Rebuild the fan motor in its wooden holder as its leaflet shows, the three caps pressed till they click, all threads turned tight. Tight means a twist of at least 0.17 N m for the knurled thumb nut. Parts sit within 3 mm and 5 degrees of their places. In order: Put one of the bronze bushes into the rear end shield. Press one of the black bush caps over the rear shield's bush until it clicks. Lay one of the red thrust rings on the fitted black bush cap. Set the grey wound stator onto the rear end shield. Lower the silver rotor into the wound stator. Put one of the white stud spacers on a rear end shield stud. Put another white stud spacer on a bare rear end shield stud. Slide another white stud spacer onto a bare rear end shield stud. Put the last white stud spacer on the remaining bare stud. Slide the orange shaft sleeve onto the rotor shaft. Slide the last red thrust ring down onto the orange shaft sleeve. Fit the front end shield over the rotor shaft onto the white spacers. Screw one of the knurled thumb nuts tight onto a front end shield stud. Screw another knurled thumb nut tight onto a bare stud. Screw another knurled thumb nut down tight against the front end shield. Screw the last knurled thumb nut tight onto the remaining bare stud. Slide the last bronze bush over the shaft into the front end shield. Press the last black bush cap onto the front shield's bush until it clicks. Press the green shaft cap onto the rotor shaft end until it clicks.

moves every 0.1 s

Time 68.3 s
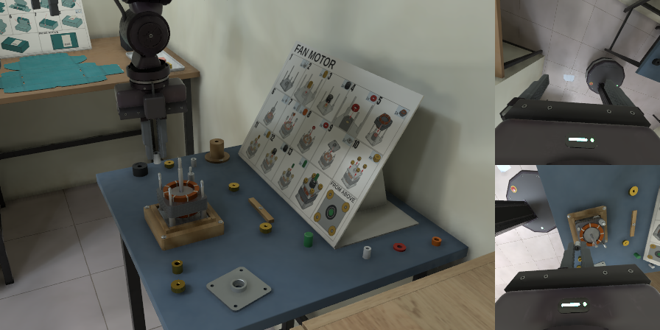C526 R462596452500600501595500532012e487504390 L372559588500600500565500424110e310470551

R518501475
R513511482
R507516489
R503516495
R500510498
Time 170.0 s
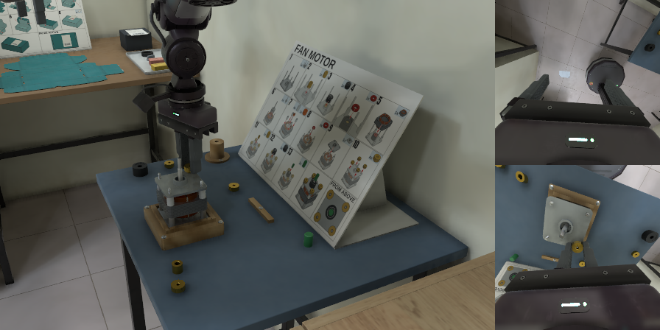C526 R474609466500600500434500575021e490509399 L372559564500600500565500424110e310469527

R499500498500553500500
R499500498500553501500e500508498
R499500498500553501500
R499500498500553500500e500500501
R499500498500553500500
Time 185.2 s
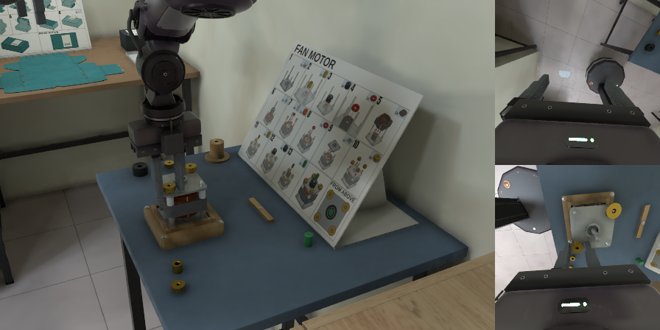C526 R467608446500600500585500553027e490509382 L372559564500600500565500424110e310469527

R500499499500447500500
R500499499500447500500
R500499499500447500500
R499500499500446500500
R499499499501446500500
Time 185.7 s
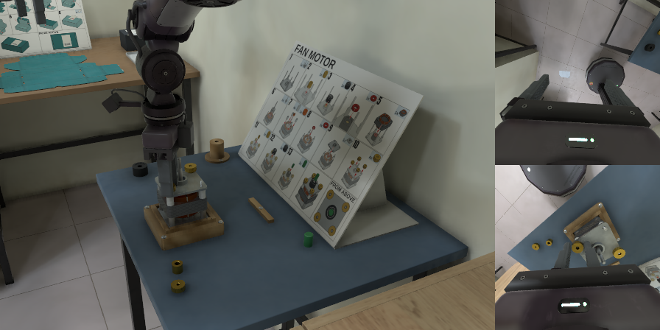C526 R467608446500600500499500600027e490507384 L372559564500600500565500424110e310469527

R500499499501447500500e499491505
R500500498500447500500
R499499498500446500500
R499499499500446500500
R500499499500447500500e499491508
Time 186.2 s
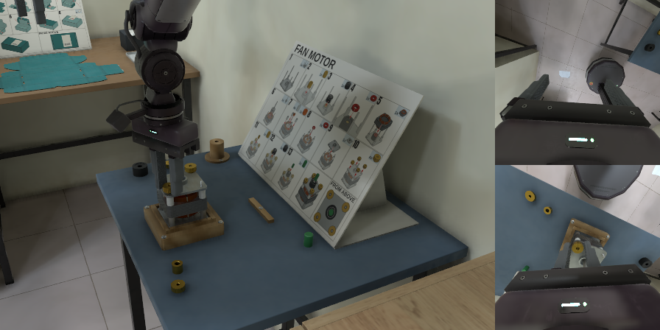C526 R467608446500600500414500551027e490503385 L372559564500600500565500424110e310469527

R500499499500447500500
R500500499500447500500
R500500498500447500500e501505497
R500499499500446500500
R500500498500446500500
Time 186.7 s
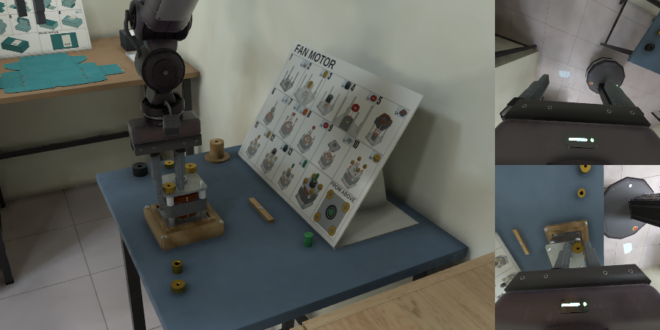C526 R467608446501600500411500454027e490501386 L372559564500600500565500424110e310469527

R500499499500447500500e500504500
R499499499500447500500
R499500498500450500500
R500499499500469500500
hold
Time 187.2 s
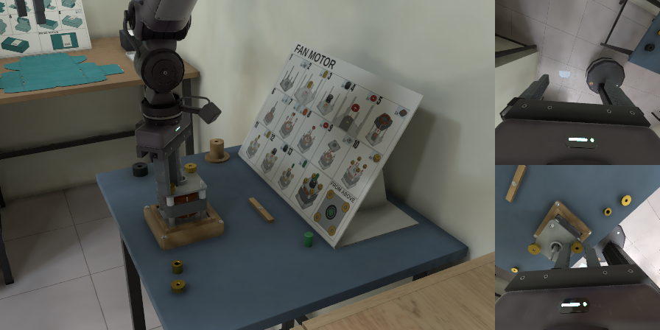C526 R467608445501600500470500405027e490500387 L372559564500600500565500424110e310469527

R500499499500499500500
R500500499500500500473
hold
hold
hold
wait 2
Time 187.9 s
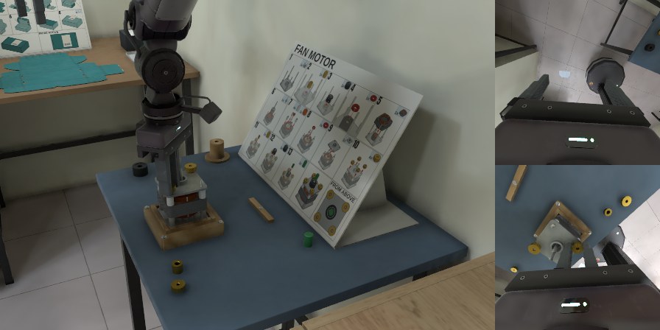C526 R467608446501600500470500405021e490500387 L372559564500600500565500424110e310469527

R500499498500504500500
R500499498501522500500
R500499499501542500500
R500499499500552500500
R500499499500554500500e501506498
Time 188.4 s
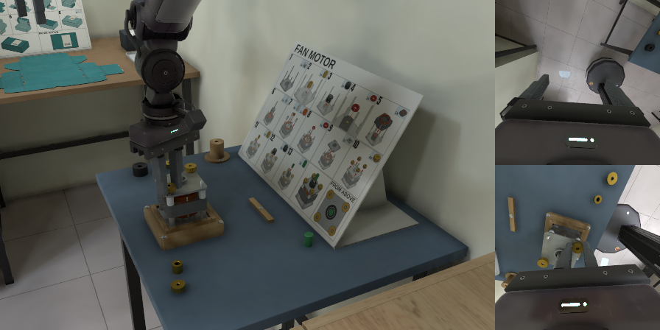C526 R467608445500600500425500434021e490503385 L372559564500600500565500424110e310469527

R500499499501554500500
R500499499501553500500
R500499499500553500500
R500499499500554500500e500505500 Le503500501
R501499499500553500500
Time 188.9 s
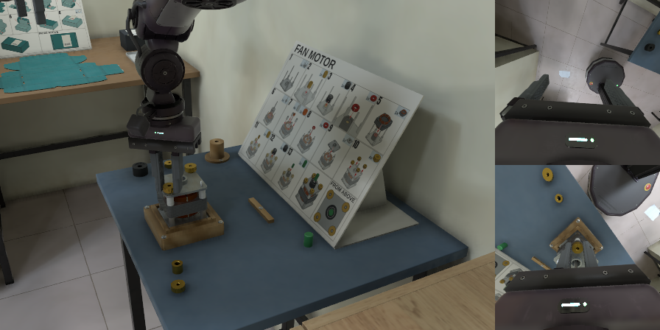C526 R467608445500600500404500529021e490507383 L372559564500600500565500424110e310469527

R501499499500553499500
R500499499500554499500
R500499499501554500500
R500499499501554500500e499504500
R501499499500553499500
